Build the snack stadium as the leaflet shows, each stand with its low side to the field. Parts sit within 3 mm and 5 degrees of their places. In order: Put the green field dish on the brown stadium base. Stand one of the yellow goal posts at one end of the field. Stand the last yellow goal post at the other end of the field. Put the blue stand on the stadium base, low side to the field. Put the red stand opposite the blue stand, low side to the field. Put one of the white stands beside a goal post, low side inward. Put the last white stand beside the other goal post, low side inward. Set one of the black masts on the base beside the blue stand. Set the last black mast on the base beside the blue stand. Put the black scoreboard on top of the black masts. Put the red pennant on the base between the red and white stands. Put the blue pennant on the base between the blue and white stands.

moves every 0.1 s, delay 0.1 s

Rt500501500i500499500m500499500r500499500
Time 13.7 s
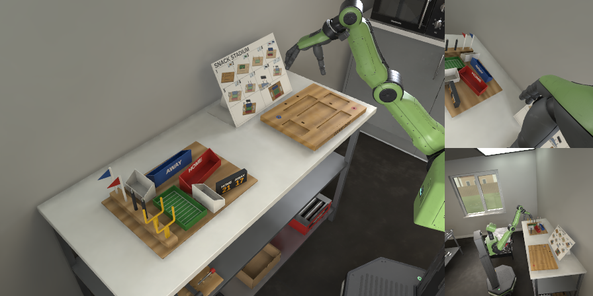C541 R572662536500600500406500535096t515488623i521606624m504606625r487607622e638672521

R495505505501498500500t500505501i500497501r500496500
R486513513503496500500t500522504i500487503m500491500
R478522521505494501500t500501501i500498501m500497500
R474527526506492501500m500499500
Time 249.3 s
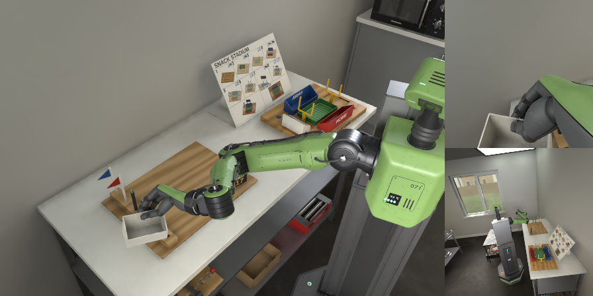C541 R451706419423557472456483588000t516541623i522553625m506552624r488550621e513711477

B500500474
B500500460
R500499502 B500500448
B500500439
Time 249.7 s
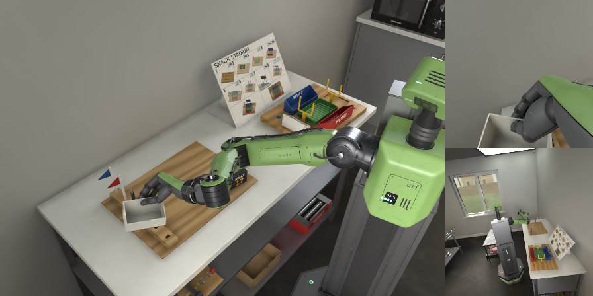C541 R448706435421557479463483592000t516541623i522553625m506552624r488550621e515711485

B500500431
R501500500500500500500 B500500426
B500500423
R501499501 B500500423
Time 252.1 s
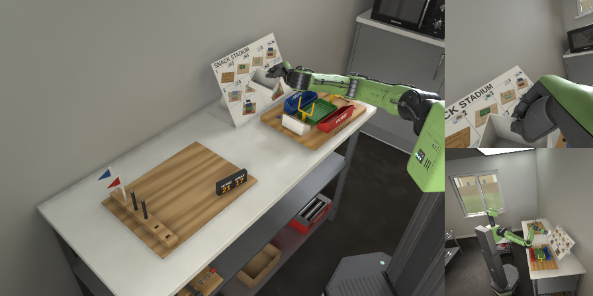C541 R558706606434557549549483586000t516541623i522553625m506552624r488549621e634710584

B440503448
B445503453
B453502459
B461502466
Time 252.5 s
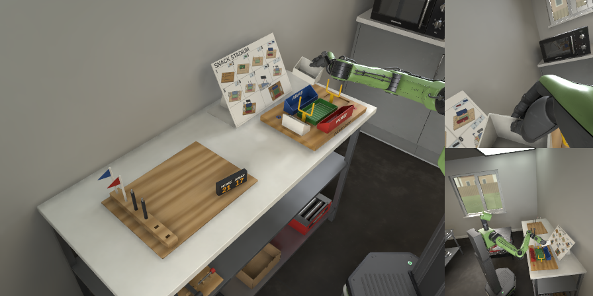C541 R605706626442557558561483577000t516541623i522553625m506552624r488549621e679710593

B472501476
B482501485
R496501498
hold
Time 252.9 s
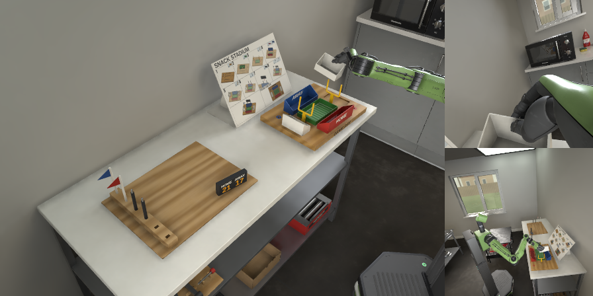C541 R626706632446557562566483573000t516541623i522553625m506552624r488549621e702710594

R498500499
hold
hold
hold
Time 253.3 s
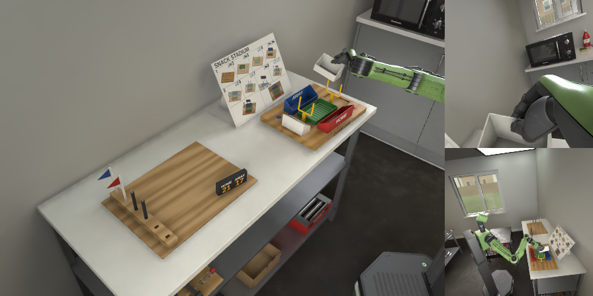C541 R625706632446557561566483574000t516541623i522553625m506552624r488549621e702711594

R499500500500500500500
hold
hold
Rt502534480i497475486r501494497
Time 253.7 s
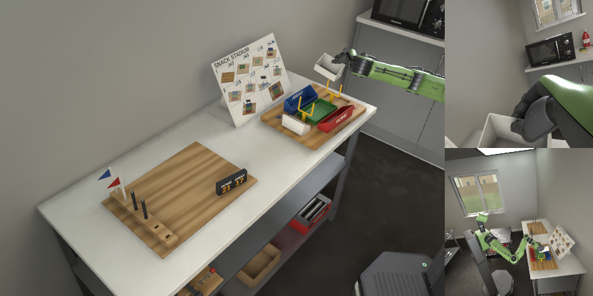C541 R626706632446557561566483573000t516541623i522553625m506552624r488549621e702711594

R500499499
R502500504501501498500
R507503513503502493500
R512505522504502489500
R515506526505503486500
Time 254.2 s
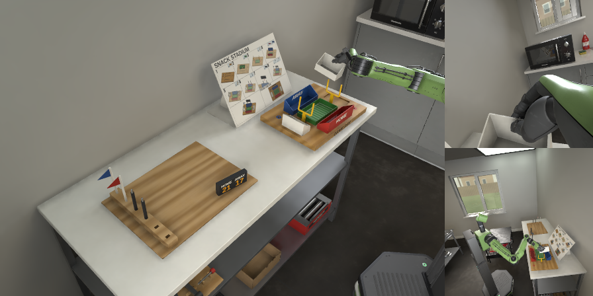C541 R627707634449559563566479572000t516541623i521553625m506552624r488549621e703709595

R517512524505503485500
R518522519504502485500
R517533509502502488500
R515540496499501494500
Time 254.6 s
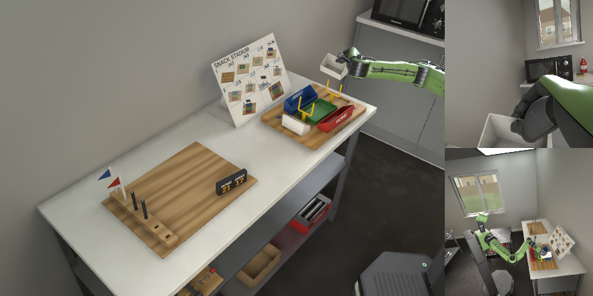C541 R634713645465563569562461568000t516541623i521553625m506552624r488549621e709704597

R512542486498500498500
R511540482497500499500
R510535485496500500500
R506529491496500502500
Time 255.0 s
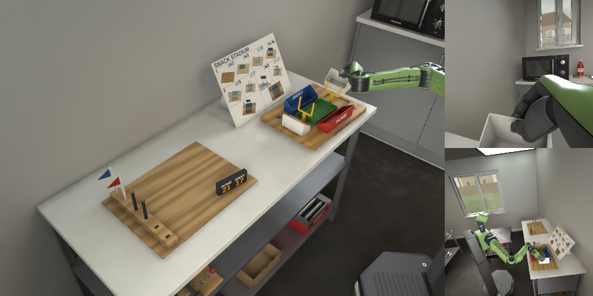C541 R640730641469566568560458568000t516541623i521553625m506551624r488549621e714706596

R503520496497500502500
R501509498
hold
hold
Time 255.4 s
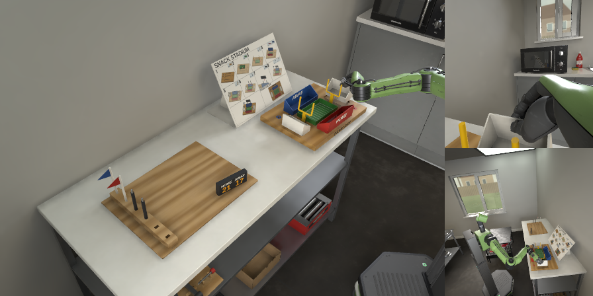C541 R642739639467568565561462570000t516541623i521553625m506551624r488549621e716710595

hold
R500502500499500500500
R500504500499500501500
R500505500
R500505500499500501500
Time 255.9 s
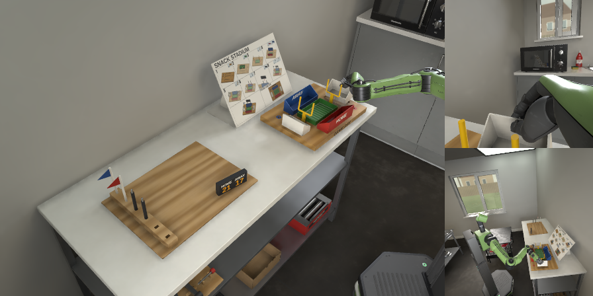C541 R642740639467569565561463570000t516541623i521553625m506551624r488549621e716710595

R500505500
R499505500499499501500
R498504502499499501500
R497502503499500501500t502534481m499492496
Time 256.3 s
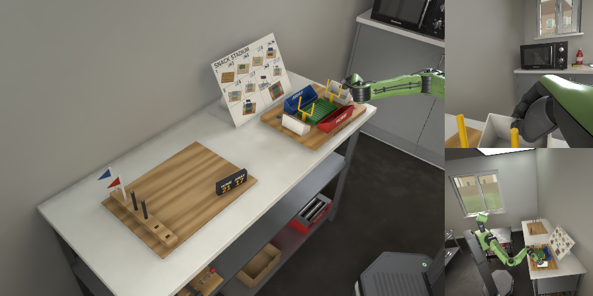C541 R642743639466569564561465571000t516541623i521553625m506551624r488549621e716711595

R496500501498500502500
R495500497
R496500495498499502500
R497501496m500493497
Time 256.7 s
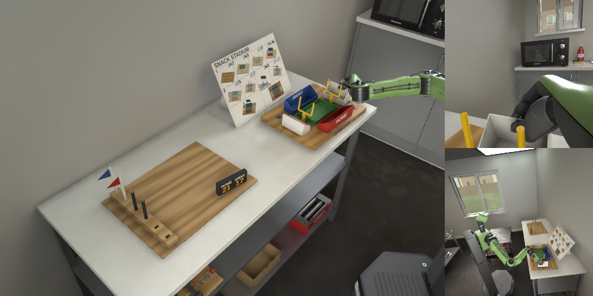C541 R641743639465570562561467572000t516541623i521553625m505552624r488549621e715713594

R499503498499500502500
R501504500
R503505502501500501500
R503505503501500501500
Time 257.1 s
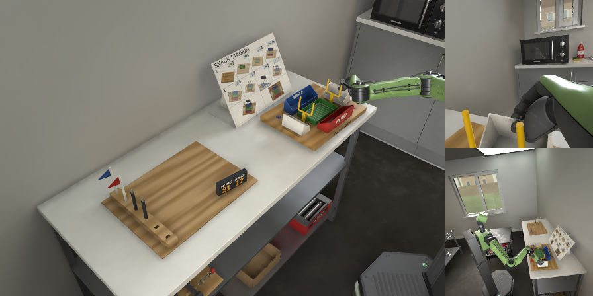C541 R641744638463570561562469572000t515541623i521553625m504552625r488550621e715714594

R504505503
R504505503501500501500
R505505503501500501500
R505505502
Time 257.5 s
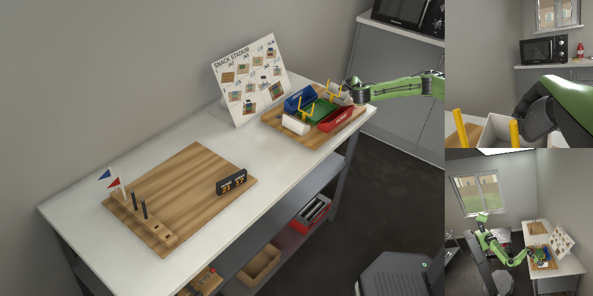C541 R642746640462568563563469571000t516541623i521553625m504551624r488548621e717712594

hold
R501501501500500500500i497473485r500497498
R501500500
hold
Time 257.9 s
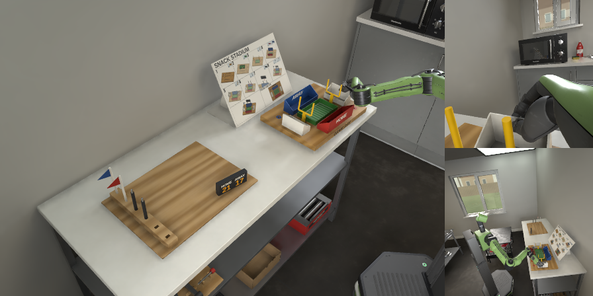C541 R643747640462567563563469571000t516541623i521554625m504551624r488547620e718712594

Rt500526487i498479489m500495497r501498499
Rt500509497i499492497m500498499r500499500
Rt500499500i500501500m500501500r500501500
Rt500498500i500502500m500502500r500502500
Rt500497500i500503500m500503500r500504500
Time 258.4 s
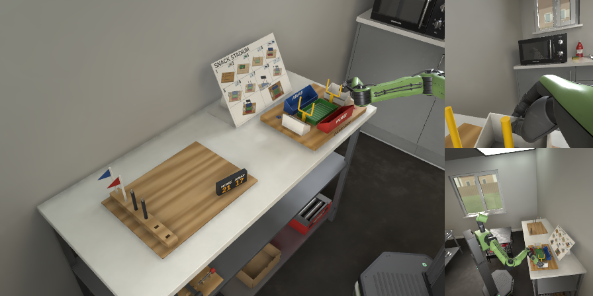C541 R643747640462567564563469571000t517539623i521556626m504552625r488548620e718712594

Rt500496500i500503500m500504500r500505500
Rt499492500i500506499m500509500r500512501
Rt499494501i500505500m500508501
Rt499496501r500508501
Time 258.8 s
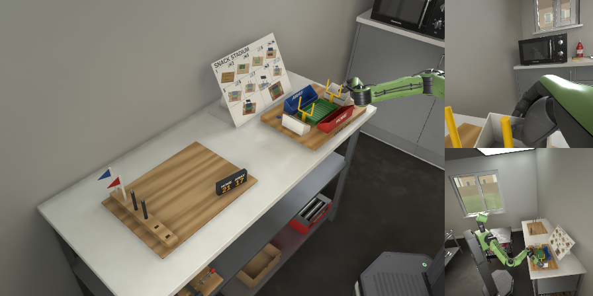C541 R644747640462567564563469571012t516533623i521561625m504559624r488558621e718712594

R500500500
R500499500500500500500r500502500
R500494500501501500500
R500488500502501500500
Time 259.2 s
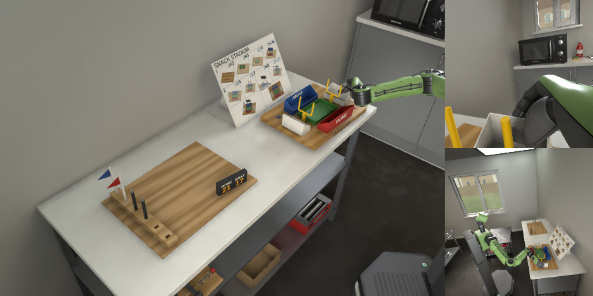C541 R644747640462567564563468571017t515531624i521563626m504562625r488563621e718712594

R499483501503502499500
R498479505502503499500t500497500i500502500m500503500r500503500
R494478517500505498500
R491480528498505498500t500498500r500502500
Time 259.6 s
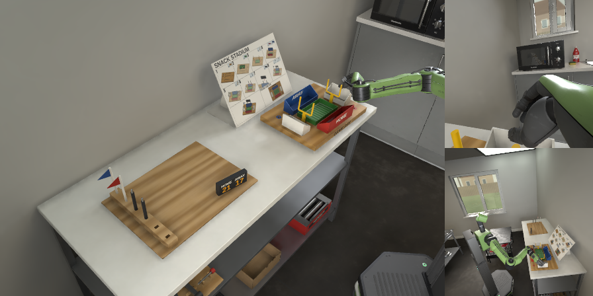C541 R643739642466566567566465567020t515529624i521564626m504564625r488565621e716710595

R483483533496501499500
R475486533495495501500
R469489525496490504500
R465492517498486506500
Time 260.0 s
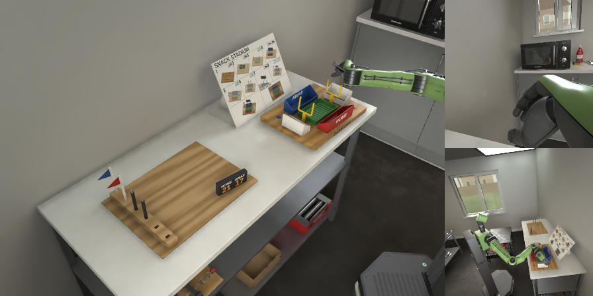C541 R635733656465570562564470570022t515528624i521565626m504565625r488566621e708713594

R464494511499485506500
R465494507500485507500
R468493504501486507500
R474493501502488506500
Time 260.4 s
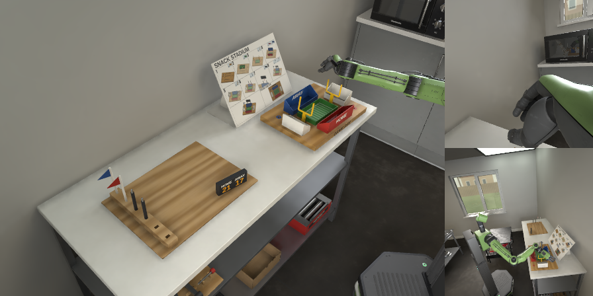C541 R619730660447567552551476583022t515528624i521565626m504565625r488566621e702715593

R485496500
R495499500501497501500
hold
hold
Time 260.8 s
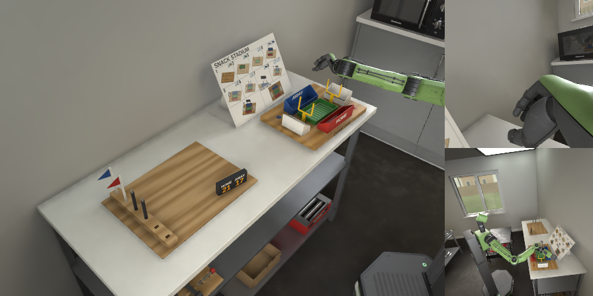C541 R613729660440564548544477587022t515528624i521565626m504565625r488566621e701716592

R500499499
B503500505
B507500515
B512500525
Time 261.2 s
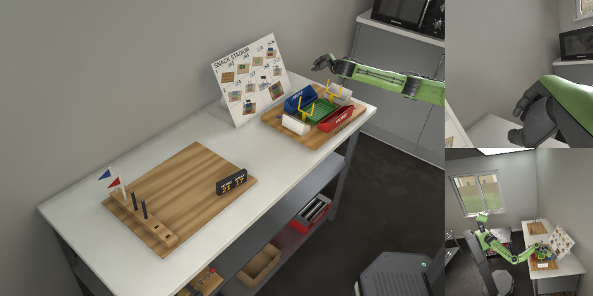C541 R611728658439564547543477587022t515528624i521565626m504565625r488566621e700716592

R497501499 B517500532
R498501499500500500500 B521501539
R499500499 B525501547
B529501554
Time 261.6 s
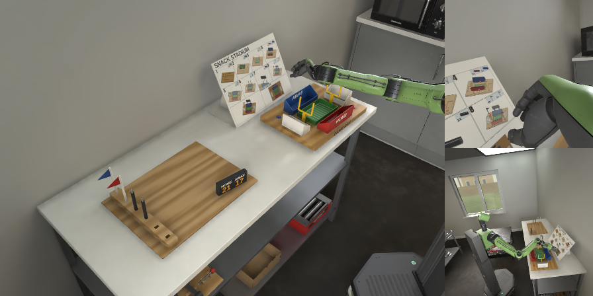C541 R580728642434564539532477592022t515528624i521565626m504565625r488566621e680716588

B532501559
R498500498 B534501566
B535502572
R500499499500500500500 B536502576
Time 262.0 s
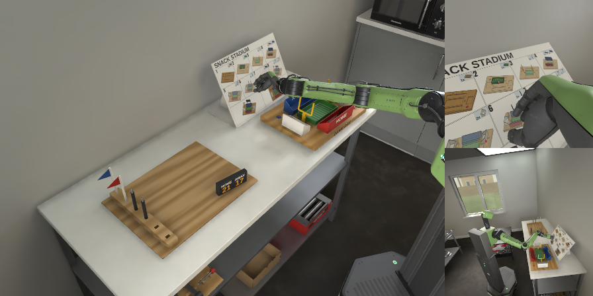C541 R535729610427564525513477597022t515528624i521565626m504565625r488566621e645716577

B537502577
R500499499 B537502576
B536502575
B535502573
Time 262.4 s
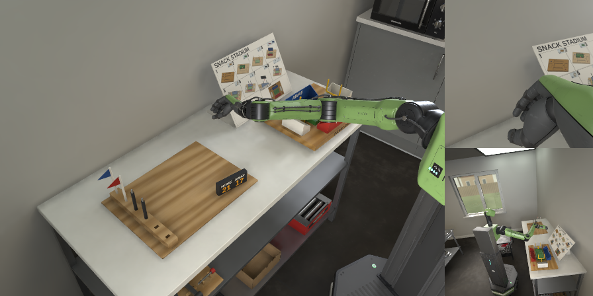C541 R491729560424564507489477597022t515528624i521565626m504565625r488566621e606716554

B532501569
B529501564
B526501558
B523501550
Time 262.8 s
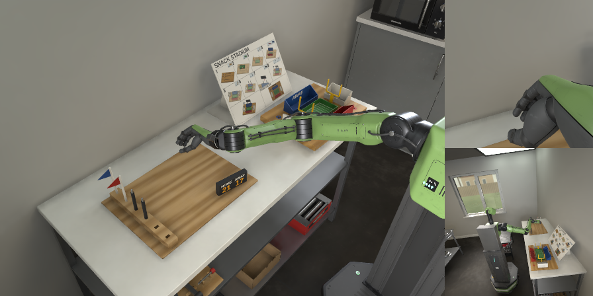C541 R464728510424564491470477593022t515528624i521565626m504565625r488566621e577716527

R501499501 B519500540
B514500531
B509500522
R501500502 B504500513
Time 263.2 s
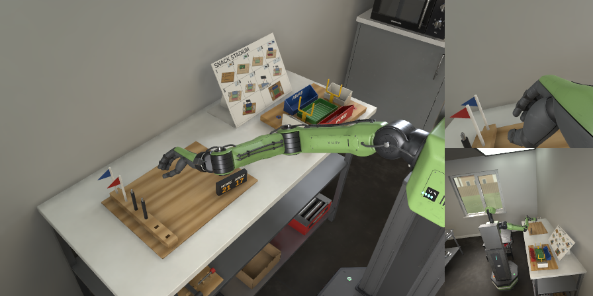C541 R454728482425564483460477589022t515528624i521565626m504565625r488566621e563716509

R501500502
R501500502500500500500
hold
hold
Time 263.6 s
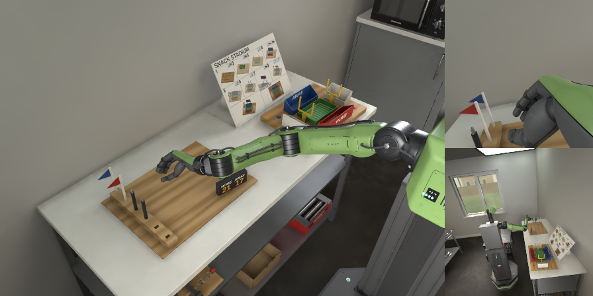C541 R454728480425564483459477588022t515528624i521565626m504565625r488566621e561716506

hold
hold
hold
R496503493496500499500
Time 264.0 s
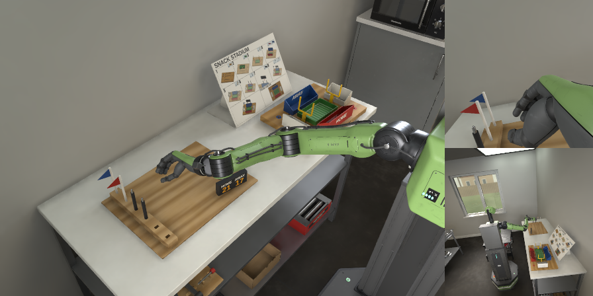C541 R453729479425564482459477588022t515528624i521565626m504565625r488566621e561716506

R491507485492500498500
R487509475489499497500
R487508469489498496500
R490505470490498497500
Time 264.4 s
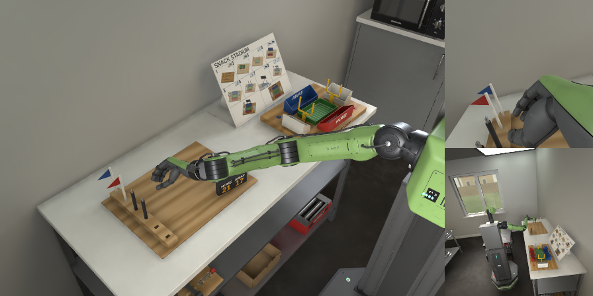C541 R449731471428564474458489590022t515528624i521565626m504565625r488566621e559720498

R493503475493498498500
R496501486496499499500
R499500495
hold
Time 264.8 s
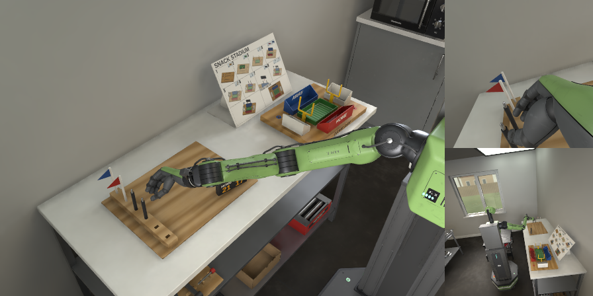C541 R447733462431564467456498590022t515528624i521565626m504565625r488566621e556722487

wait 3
R500500500
R500500501
hold
R500500500
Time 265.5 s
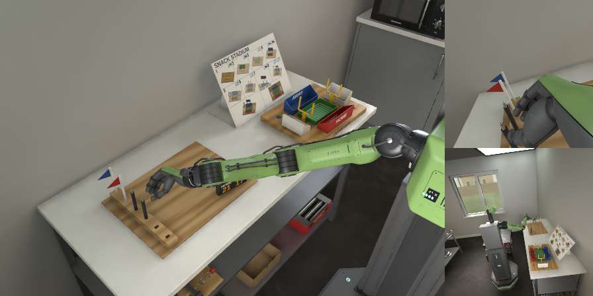C541 R447733462430564467456498590022t515528624i521565626m504565625r488566621e556723487

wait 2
R496504497500498500500
R492509494500497499500
R490511493500496499500
R490510494500496500500
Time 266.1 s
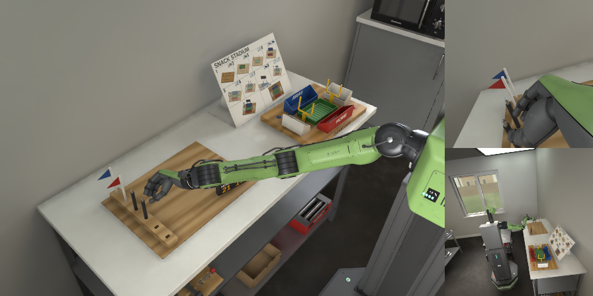C541 R445735461432564465453499588022t515528624i521565626m504565625r488566621e556723485

R490509494499497500500
R491508495499497500500
R495505497500498500500
R499502499
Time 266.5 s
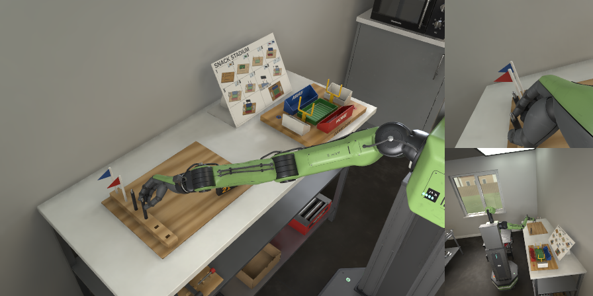C541 R441739458434564461449500586022t515528624i521565626m504565625r488566621e554722481

hold
hold
hold
Rt500505500i500495500m500495500r500496500
Ri500494500
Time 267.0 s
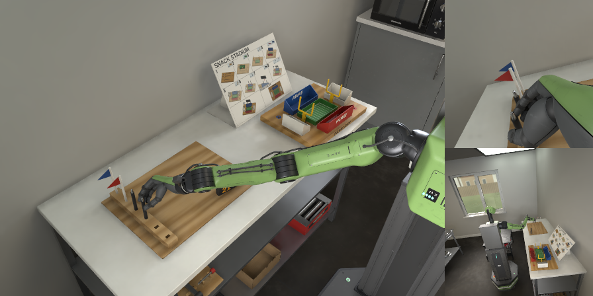C541 R441739458434564461448500586022t515528624i521565626m504565625r488566621e554722480

Rt500505500i500494500m500495500r500496500
Rt500505500i500494500m500494500r500496500
Ri500494500m500495500r500496500
Rt500499500i500497500m500494500r500496500
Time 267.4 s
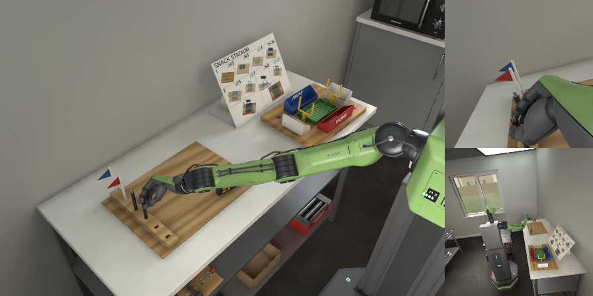C541 R441739458434564461448500586010t515534625i521558626m504559626r488561621e554722480

Ri500499499m500494500r500495500
Rt500504499i500496499m500499499r500493500
Rt500511498i499494499r500492500
Rt501513497i499493498m500500499
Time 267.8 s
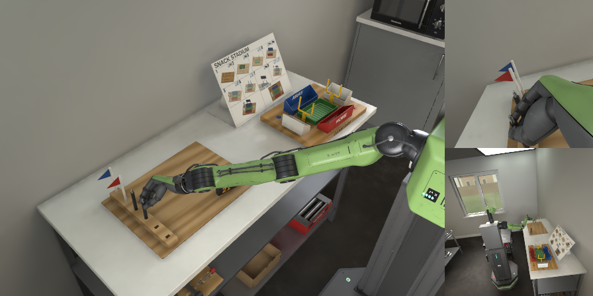C541 R441739458434564461448500586008t515532625i521556626m504554626r488555622e554722480

R500499499
R500494499i500491497m500497499r500498500
R500488500500501500500
R500482500
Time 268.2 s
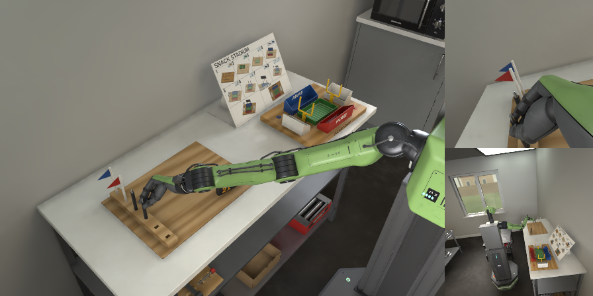C541 R441739458434564461449500586006t515535625i521556626m504555626r488549622e554722480

R502480497500501500500t501511497i499491497
R507480489500500500500
R514482481500498500500
R520486474500497500500t501512496i498490496
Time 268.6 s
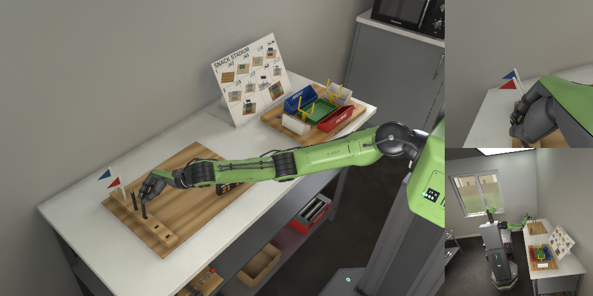C541 R442731456434564462450500586006t515535625i522556627m503555625r488548622e553720480

R522491474500497500500
R515496483t502512496
R505499493500499500500t502513496
hold
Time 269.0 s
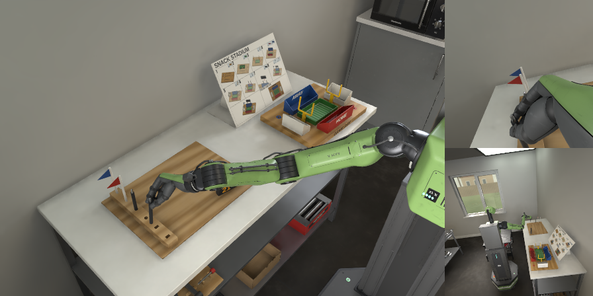C541 R450726447435564459447499585005t514535625i521556626m503555625r488548622e555723480

Ri500489496
hold
hold
R500500489500498497500
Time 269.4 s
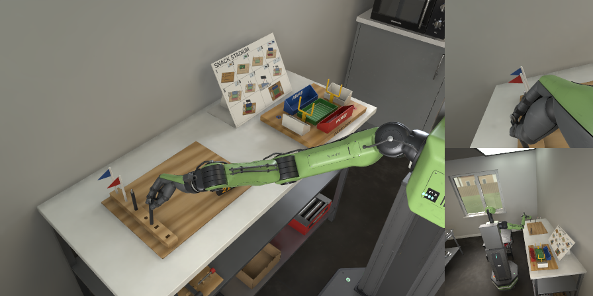C541 R450727447435564459446500584005t514535625i522556626m503555625r488548622e555723480

R500501480500497494500
R500501483
R501500493500499498500
hold
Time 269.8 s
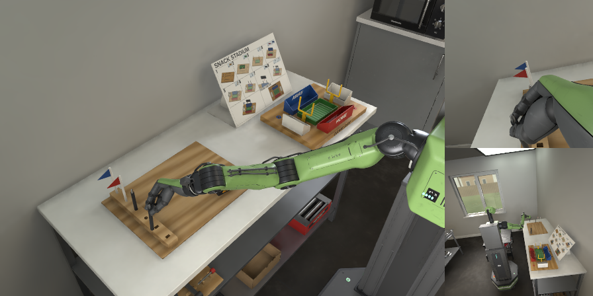C541 R450727441440568457444503583005t514535625i522555626m503555625r488548622e554723474

R500499501
Rt503513496 B500500499
B497500495
B492500486
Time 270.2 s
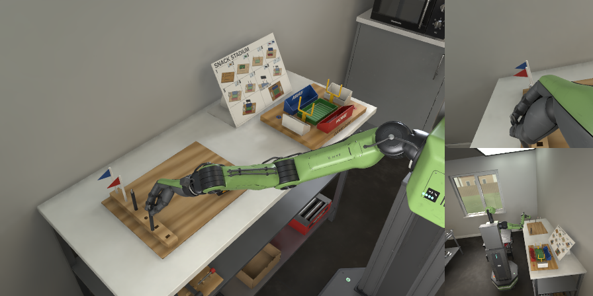C541 R450727441441568457444503583005t515535625i522555626m503555625r488548622e554723474

B485500474
R502498503 B479501463
R501499503 B474501454
R501499502 B469501446
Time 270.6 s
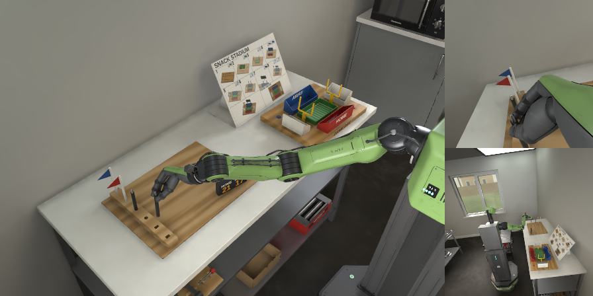C541 R454727460438568462450503586005t515535625i522555626m503555625r488548622e559723486

B464502439
R502499501500500500500 B461502431
B458503426
B456503423
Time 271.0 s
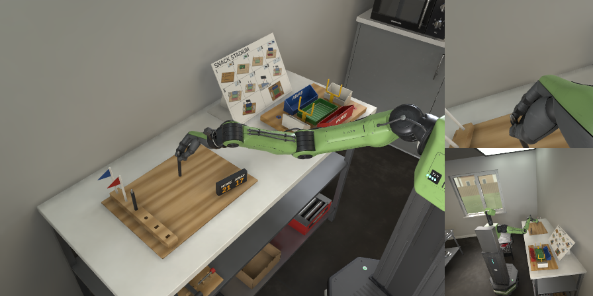C541 R470727509432568474466502594005t515535625i522555626m503555625r488548622e578723515

B453504420
R501498500 B453504419
B453504419
B455503423
